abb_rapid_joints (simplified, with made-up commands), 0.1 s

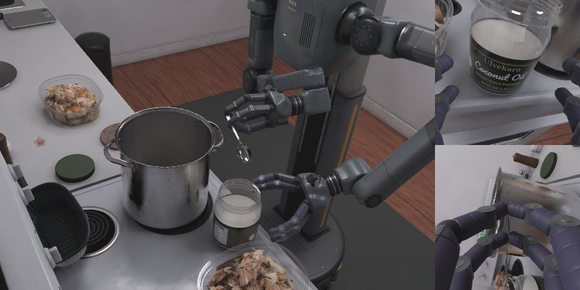R joints 4 -4 -70 120 96 95 39, 477 112 225, 93 -36 -9, -18 -23 -96, 0, tips 22 -7 175, 22 8 175, -22 8 175, -22 -8 175. L joints 12 104 -62 117 -104 -30 -74, 525 345 74, 85 -39 -35, -32 -92 23, 138, tips 22 79 176, 22 -78 176, -22 -78 176, -22 78 176. Torso joints 740. Camera 1227 972 1006, -50 -61 -61, -80 59 6
T_ROB_R: MoveAbsJ [4.0,-3.9,-69.9,119.8,95.9,95.2,39.4], v10, fine, tool0;
T_ROB_R: g_MoveTo 0.0;
T_ROB_R: Set_thumb [22.0,-7.4,175.5];
T_ROB_R: Set_index [22.1,8.5,175.3];
T_ROB_R: Set_middle [-22.1,8.1,175.2];
T_ROB_R: Set_ring [-22.1,-8.2,175.2];
T_ROB_L: MoveAbsJ [12.1,104.5,-62.5,117.2,-104.3,-30.2,-73.6], v10, fine, tool0;
T_ROB_L: g_MoveTo 138.1;
T_ROB_L: Set_thumb [22.3,78.9,175.7];
T_ROB_L: Set_index [22.1,-78.4,176.1];
T_ROB_L: Set_middle [-22.1,-78.4,176.1];
T_ROB_L: Set_ring [-22.1,78.4,176.1];
Set_torso [739.7];

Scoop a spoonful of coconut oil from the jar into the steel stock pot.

T_ROB_R: MoveAbsJ [8.1,-4.3,-68.9,121.9,101.2,89.0,27.7], v400, fine, tool0;
T_ROB_R: Set_thumb [22.0,8.5,167.5];
T_ROB_R: Set_index [22.1,-12.8,164.1];
T_ROB_R: Set_middle [-22.1,-12.9,164.2];
T_ROB_R: Set_ring [-22.1,10.8,166.2];
T_ROB_L: MoveAbsJ [11.9,100.8,-63.4,112.6,-109.0,-37.0,-79.3], v200, fine, tool0;
T_ROB_L: g_MoveTo 138.2;
T_ROB_L: Set_thumb [22.3,78.8,175.8];
T_ROB_L: Set_index [22.1,-78.3,176.0];
T_ROB_L: Set_middle [-22.1,-78.3,176.0];
T_ROB_L: Set_ring [-22.1,78.7,176.0];
